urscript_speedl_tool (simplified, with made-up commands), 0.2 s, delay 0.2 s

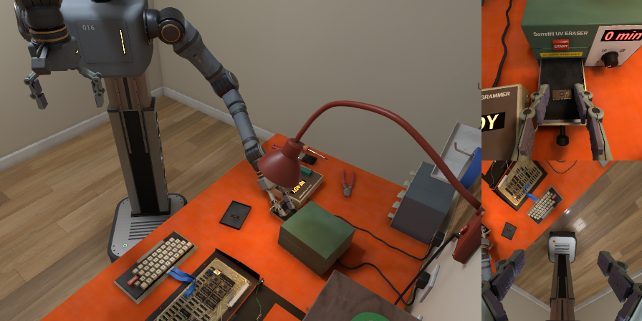R -356 377 647, 0 100 0, -99 0 -13, 106. L 199 905 859, 52 68 -52, -71 0 -70, 40. Camera 1704, 2 62 78, 100 -4 0

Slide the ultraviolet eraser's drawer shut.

right: speedl(in_tool([0.000, 0.000, 0.000, 0.00, 0.00, 0.00]), a=5)
right: rq_move(0)
left: speedl(in_tool([-0.007, -0.002, -0.124, 0.00, 0.08, 0.00]), a=5)
left: rq_move(159)
